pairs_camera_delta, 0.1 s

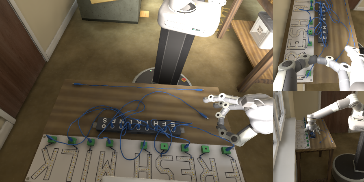R 278 116 535, -56 42 72, 11 -82 56, 0, tips 0 -13 159, 30 91 177, 0 4 156, -30 91 177. Base. Camera 645, 2 -58 -82

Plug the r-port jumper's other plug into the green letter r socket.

position x=+1 y=-8 z=+1 rotation rx=+0.0 ry=+4.9 rz=-0.4 grip=+1 thumb thumb_x=+0 thumb_y=+4 thumb_z=-6 index index_x=+0 index_y=+12 index_z=-5 middle middle_x=+0 middle_y=-4 middle_z=-5 ring ring_x=+0 ring_y=+13 ring_z=-6 | base forward=+0 left=+0 turn_left=+0.0
